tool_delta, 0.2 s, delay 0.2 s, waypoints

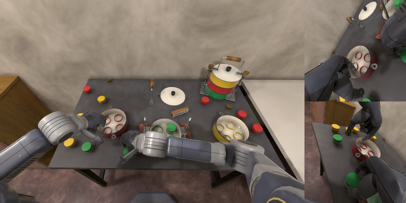R -102 593 219, -13 98 -11, -64 0 77, 23, tips 15 20 124, 15 72 125, 6 44 73, -10 40 65, -21 39 59. L -233 542 288, -17 99 2, -37 -5 -93, 35, tips 15 -12 124, 15 -81 125, 6 -44 74, -10 -40 66, -22 -40 59. Base. Head 0 50. Camera 1416, 0 77 64, 100 0 0

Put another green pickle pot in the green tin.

R471454434499499499485t501514497i501485497m500500495r500500496l501500495 L482529515494490469501t500501500i500499500m500500500r500499500l500500499 B501500500 E496499
